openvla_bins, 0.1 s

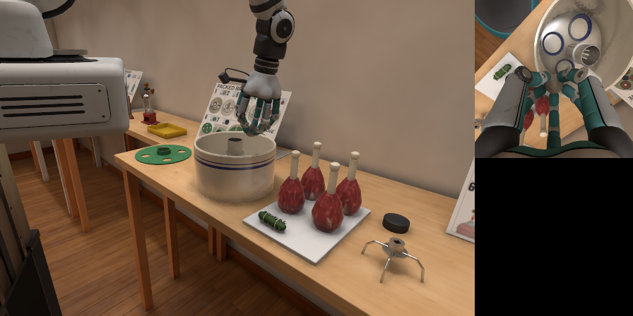R 42 -84 748, -18 87 46, 74 -19 64, 27, tips 0 -22 146, 21 -7 146, 13 17 146, -13 18 146, -20 -7 146. Base. Camera 1269, 2 -93 -36

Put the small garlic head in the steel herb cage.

120 124 143 128 115 122 20 128 129 127 128 128 128 127 127 127 128 127 128 129 128 127 128 128 128
